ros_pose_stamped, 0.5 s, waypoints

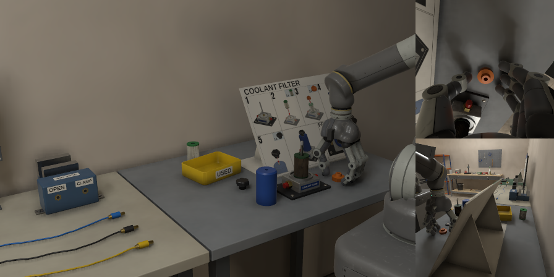R 474 -327 25, 0 -1 -100, -99 -11 0, 62, tips 0 -40 176, 30 37 178, 0 46 178, -30 37 178. Camera -318 885 607, 72 -62 -31, -66 -75 -3
pose: {position: {x: 0.4737, y: -0.3268, z: 0.0251}, orientation: {x: 0.745, y: -0.667, z: 0.002, w: 0.003}}
gripper: {position: 0.0624}
thumb: {thumb_x: 0.0000, thumb_y: -0.0402, thumb_z: 0.1762}
index: {index_x: 0.0303, index_y: 0.0374, index_z: 0.1780}
middle: {middle_x: 0.0000, middle_y: 0.0455, middle_z: 0.1780}
ring: {ring_x: -0.0303, ring_y: 0.0373, ring_z: 0.1783}

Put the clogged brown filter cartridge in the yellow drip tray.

pose: {position: {x: 0.4784, y: -0.3162, z: 0.1024}, orientation: {x: 0.754, y: -0.657, z: 0.007, w: -0.001}}
gripper: {position: 0.0599}
thumb: {thumb_x: 0.0000, thumb_y: -0.0426, thumb_z: 0.1762}
index: {index_x: 0.0303, index_y: 0.0402, index_z: 0.1780}
middle: {middle_x: 0.0000, middle_y: 0.0405, middle_z: 0.1780}
ring: {ring_x: -0.0303, ring_y: 0.0402, ring_z: 0.1781}
